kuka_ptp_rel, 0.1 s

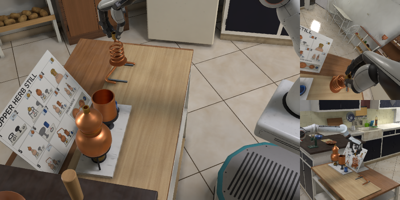R joints -19 32 64 -32 58 13, 795 224 1067, 0 0 -100, 100 -3 0, 11, tips 22 49 176, 33 82 178, 8 80 178, -15 61 79, -31 59 72. Torso joints 468. Camera 59 1012 1788, 41 -56 -72, -82 -56 -3

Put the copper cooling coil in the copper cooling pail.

PTP_REL {A1 -1.75, A2 -0.07, A3 -1.11, A4 -0.82, A5 1.81, A6 0.02}
GRIP(0.0)
